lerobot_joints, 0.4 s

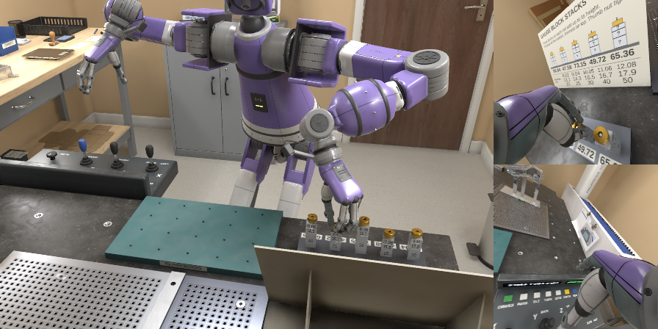R joints 121 97 -66 143 80 -91 61, 351 -333 272, 0 0 -100, 95 -30 0, 96, tips 15 -12 123, 21 106 124, 4 106 125, -13 107 122. L joints 132 79 -123 124 48 -88 114, 426 402 92, 1 0 -100, -46 -89 -1, 10, tips 18 -33 124, 24 -55 125, 7 -61 125, -10 -43 56. Torso joints 441. Camera 1225 640 695, -76 -44 -48, -50 87 -1
{"right_j1.pos": 120.6, "right_j2.pos": 96.6, "right_j3.pos": -65.9, "right_j4.pos": 142.8, "right_j5.pos": 80.3, "right_j6.pos": -91.4, "right_j7.pos": 61.4, "right_grip.pos": 100, "right_thumb_x.pos": 15.0, "right_thumb_y.pos": -12.0, "right_thumb_z.pos": 123.1, "right_index_x.pos": 21.1, "right_index_y.pos": 105.6, "right_index_z.pos": 124.2, "right_middle_x.pos": 4.0, "right_middle_y.pos": 106.3, "right_middle_z.pos": 125.3, "right_ring_x.pos": -12.5, "right_ring_y.pos": 106.7, "right_ring_z.pos": 121.6, "left_j1.pos": 132.3, "left_j2.pos": 78.6, "left_j3.pos": -123.4, "left_j4.pos": 124.3, "left_j5.pos": 48.2, "left_j6.pos": -88.1, "left_j7.pos": 113.9, "left_grip.pos": 11, "left_thumb_x.pos": 17.9, "left_thumb_y.pos": -32.6, "left_thumb_z.pos": 123.6, "left_index_x.pos": 24.1, "left_index_y.pos": -55.2, "left_index_z.pos": 124.6, "left_middle_x.pos": 6.9, "left_middle_y.pos": -60.8, "left_middle_z.pos": 125.3, "left_ring_x.pos": -10.2, "left_ring_y.pos": -43.1, "left_ring_z.pos": 56.0, "t1.pos": 441.0}

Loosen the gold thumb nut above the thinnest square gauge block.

{"right_j1.pos": 120.6, "right_j2.pos": 96.6, "right_j3.pos": -65.8, "right_j4.pos": 142.8, "right_j5.pos": 80.3, "right_j6.pos": -91.4, "right_j7.pos": 61.4, "right_grip.pos": 100, "right_thumb_x.pos": 14.9, "right_thumb_y.pos": -12.0, "right_thumb_z.pos": 123.1, "right_index_x.pos": 21.1, "right_index_y.pos": 105.6, "right_index_z.pos": 124.3, "right_middle_x.pos": 3.9, "right_middle_y.pos": 106.3, "right_middle_z.pos": 125.3, "right_ring_x.pos": -12.6, "right_ring_y.pos": 106.7, "right_ring_z.pos": 121.6, "left_j1.pos": 132.4, "left_j2.pos": 79.0, "left_j3.pos": -123.3, "left_j4.pos": 124.6, "left_j5.pos": 48.4, "left_j6.pos": -88.3, "left_j7.pos": 113.4, "left_grip.pos": 15, "left_thumb_x.pos": 19.1, "left_thumb_y.pos": -30.2, "left_thumb_z.pos": 122.9, "left_index_x.pos": 25.1, "left_index_y.pos": -58.1, "left_index_z.pos": 124.0, "left_middle_x.pos": 6.5, "left_middle_y.pos": -64.0, "left_middle_z.pos": 125.0, "left_ring_x.pos": -10.2, "left_ring_y.pos": -43.2, "left_ring_z.pos": 56.0, "t1.pos": 441.0}
